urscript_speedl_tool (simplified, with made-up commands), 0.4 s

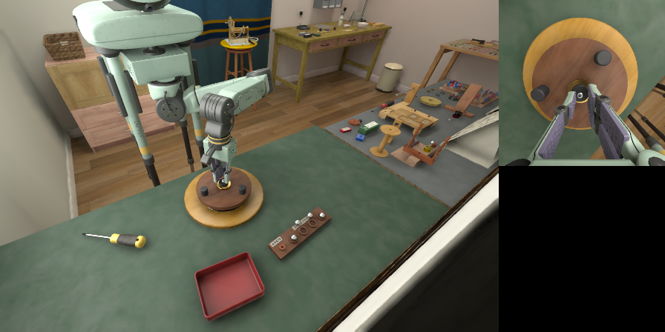R -78 524 530, 0 100 0, -90 0 44, 20. Base. Camera 619, 1 67 74, 100 -2 0

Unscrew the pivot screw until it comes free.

speedl(in_tool([0.003, 0.001, 0.001, 0.00, 0.00, 1.96]), a=5)
rq_move(213)
set_base([0.000, 0.000, 0.000])
